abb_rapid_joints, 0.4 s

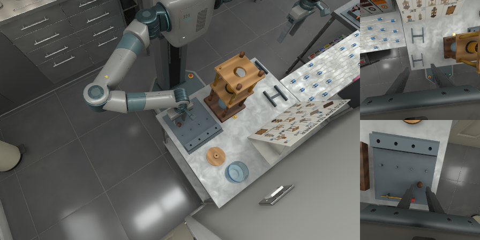R joints 90 62 -101 129 -98 81 -113, 461 -312 875, 0 0 -100, 0 -100 0, 40. L joints 120 57 -91 117 -64 104 -117, 472 309 1165, 0 0 -100, 0 -100 0, 73. Torso joints 684. Base. Camera 805 -566 1901, -31 23 -92, 56 83 2
T_ROB_R: MoveAbsJ [89.8,62.3,-101.4,128.8,-97.7,81.2,-112.9], vmax, fine, tool0;
T_ROB_R: g_MoveTo 40.4;
T_ROB_L: MoveAbsJ [120.2,57.3,-90.8,116.8,-63.9,104.2,-117.3], vmax, fine, tool0;
T_ROB_L: g_MoveTo 73.1;
Set_torso [683.9];
Set_base [0.0,0.0,0.0];

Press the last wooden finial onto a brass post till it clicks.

T_ROB_R: MoveAbsJ [86.7,61.8,-102.4,127.5,-100.8,78.6,-113.1], vmax, fine, tool0;
T_ROB_R: g_MoveTo 41.0;
